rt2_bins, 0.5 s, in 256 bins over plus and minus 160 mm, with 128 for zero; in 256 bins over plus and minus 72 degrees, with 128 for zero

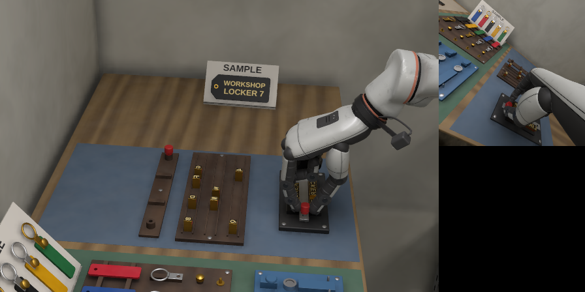R 493 -90 44, 6 1 -100, 95 31 6, 1, tips 24 50 175, 23 82 177, 9 64 89, -15 61 79, -31 60 72. Base. Camera 212 959 799, 34 -79 -51, -91 -41 3

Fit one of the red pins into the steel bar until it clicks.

0 128 129 125 128 128 128 255 128 128 128 128 128 128 128 128 128 128 128 128 128 128 128 128 128 128
